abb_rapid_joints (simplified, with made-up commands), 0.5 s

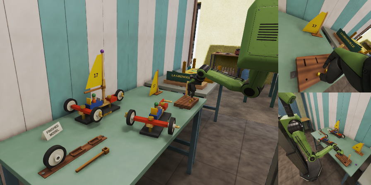R joints 5 22 101 -76 39, 503 -337 86, 0 0 -100, 82 -57 0, 10, tips 15 28 123, 16 62 124, 6 44 72, -10 40 65. Torso joints 742. Base. Camera -89 820 493, 66 -69 -31, -72 -70 3
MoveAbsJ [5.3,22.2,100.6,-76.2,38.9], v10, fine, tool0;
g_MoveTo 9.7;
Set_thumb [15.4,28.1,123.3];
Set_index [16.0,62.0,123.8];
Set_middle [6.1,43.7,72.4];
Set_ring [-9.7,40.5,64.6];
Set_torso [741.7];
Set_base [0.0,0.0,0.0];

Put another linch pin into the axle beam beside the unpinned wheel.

MoveAbsJ [5.0,22.3,100.0,-75.1,38.8], v10, fine, tool0;
g_MoveTo 16.5;
Set_thumb [15.5,24.9,124.2];
Set_index [14.9,69.0,125.1];
Set_middle [6.1,43.6,74.5];
Set_ring [-9.7,40.5,65.7];
